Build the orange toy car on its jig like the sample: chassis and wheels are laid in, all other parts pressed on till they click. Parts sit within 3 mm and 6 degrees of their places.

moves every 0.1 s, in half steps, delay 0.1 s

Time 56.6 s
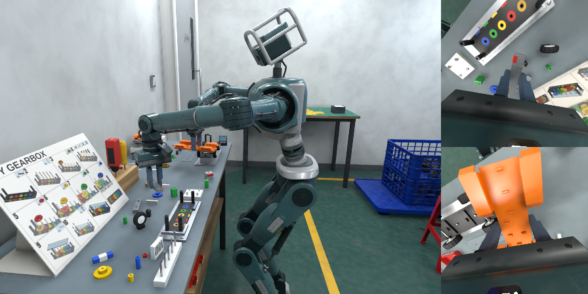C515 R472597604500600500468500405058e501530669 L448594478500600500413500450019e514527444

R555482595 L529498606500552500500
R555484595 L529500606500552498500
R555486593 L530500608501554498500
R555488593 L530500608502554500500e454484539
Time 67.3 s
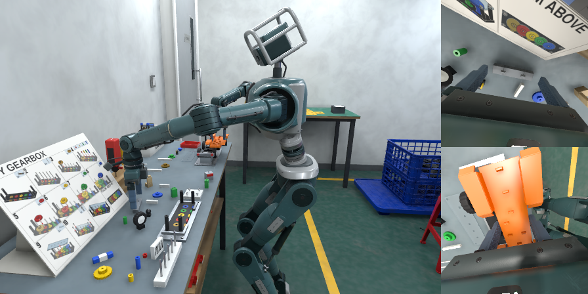C515 R498599639500600499599500489058e542531699 L425613487499600500488500599108e492535461

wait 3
R483502498 L503512497
R467504494500498502500 L505524497
R457504492 L503528497
R457504492 L500520498500502502460
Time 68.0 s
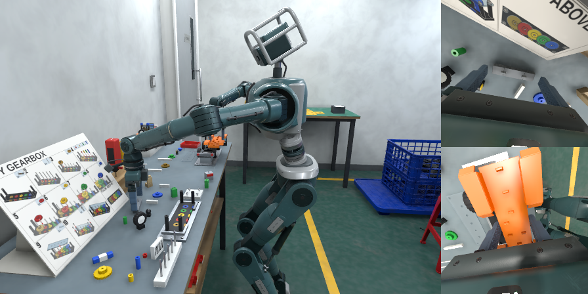C515 R494599639499600500599501489058e539531698 L426615487499600500488500599108e492536461

R461510493 L500512500500502502460
R467516494 L502504500500500500460
R481522497 L500500500500500500460
R494524500e493502498 L500500500500500500490
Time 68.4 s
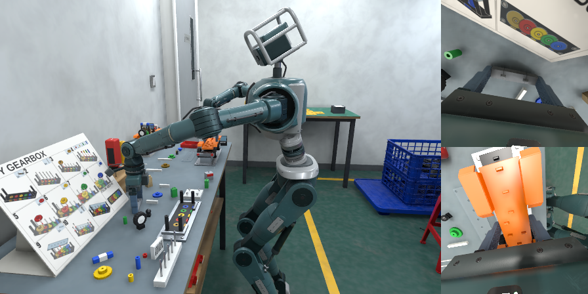C515 R486601637499600500599501489058e532532695 L426618487499600500489500599091e492537461

R500520500e495500497 L500500500500500500490
R498512500 L500500500500500500490
R500508500
R500508500
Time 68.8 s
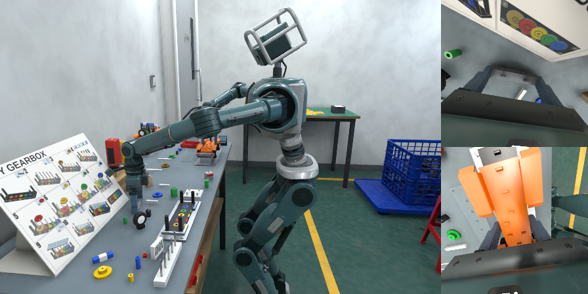C515 R485605637499600500599501489058e531532695 L426618487499600500489500599091e492537461

R500506500
R500504500
R500504500
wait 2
R500512500
R500520500
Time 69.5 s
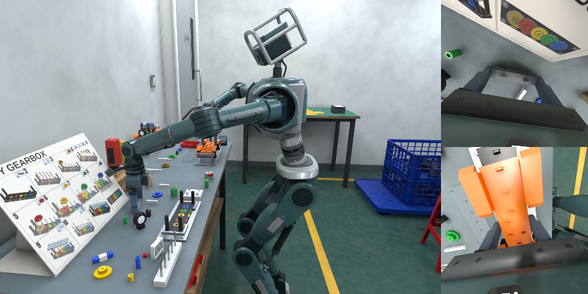C515 R485606637499600500599501489058e531533695 L426618487499600500489500599091e492537461

R500526500
R500532500
R500534500
hold
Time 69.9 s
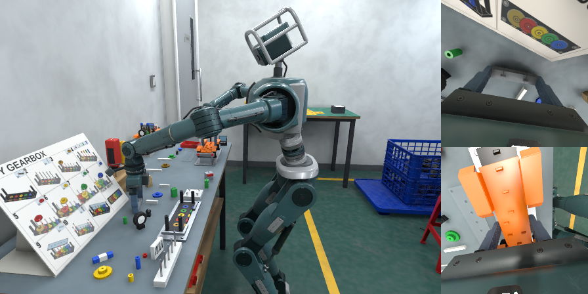C515 R485607637499600500599501489058e530533694 L426618487499600500489500599091e492537461

hold
R500532500
R500520500
R500508500
R500506500
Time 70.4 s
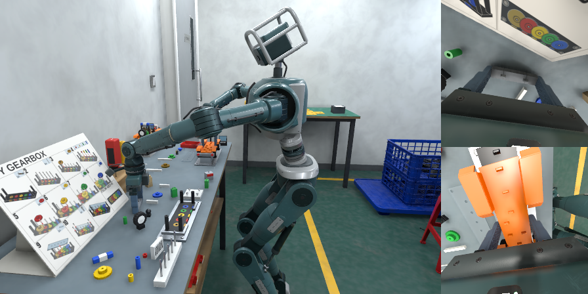C515 R485607637499600500599501489058e530533695 L426618487499600500489500599091e492537461

hold
hold
R500506500500500500514
hold
hold
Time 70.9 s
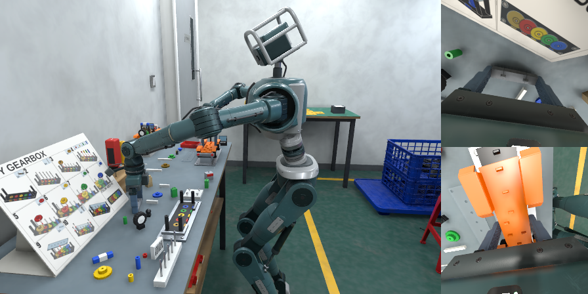C515 R485607637499600500599501489059e531533695 L426618487499600500489500599091e492537461

hold
R500484500 L500486500
R500454500 L500464500e501476496
R490430502500498500460 L500452500e502474493
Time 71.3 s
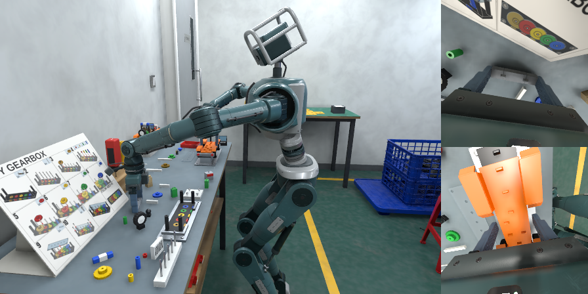C515 R485606637499600500599501489072e531533695 L426617487499600500489500599091e492537461

R473422507500492500460 L500456500
R442440515500484500460 L500470500
R412476520500476500500 L500486500
R395508525500472500500e444496467
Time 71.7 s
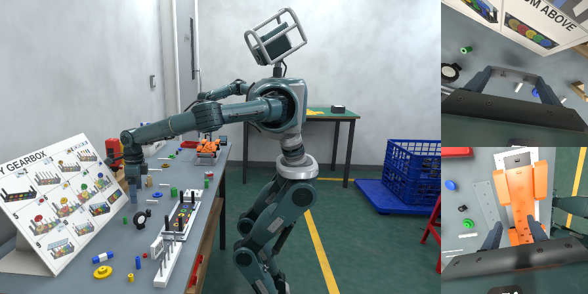C515 R479592639499600500600501495053e530528694 L426608487499600500489500599091e494532460

R393524525500470500500
R393532525500470500500
R397544524500470500500
R403554523502472500500
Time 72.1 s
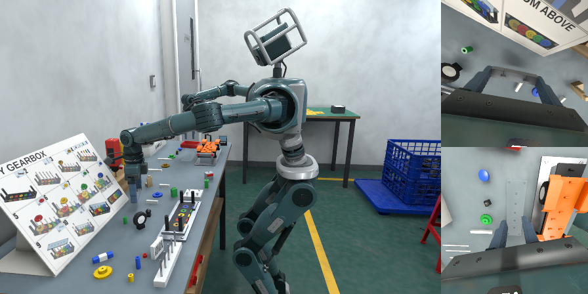C515 R454596645500600499598500519031e518529687 L426608487499600500489500599091e494532460

R413562522502474501500
R434558517500480502500
R463552509500490502500
R486536503
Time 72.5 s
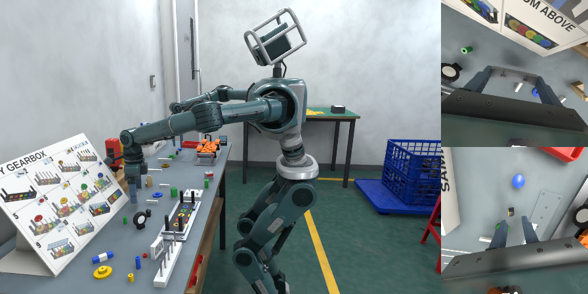C515 R438608648500600500594500534031e507536677 L426608487499600500489500599091e494532460

hold
hold
R500502500
hold
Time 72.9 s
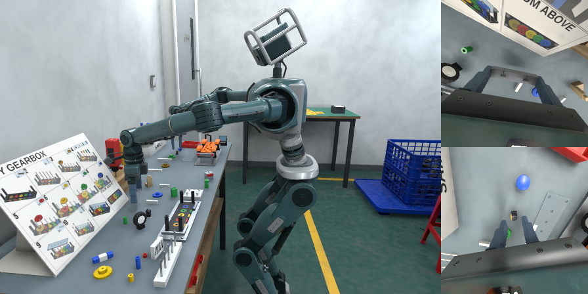C515 R438611649499600500594501535031e506538675 L426608487499600500489500599091e494532460

hold
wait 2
R500502500500506500500
R500506500500512500500
R498510500500518500500
